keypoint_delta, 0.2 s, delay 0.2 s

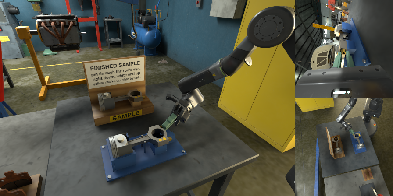R 71 410 462, -65 15 -74, -12 95 30, 14. Base. Camera 465, 0 52 85, 100 -1 0

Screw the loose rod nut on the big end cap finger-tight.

R501491495503509497492530522 B500500500
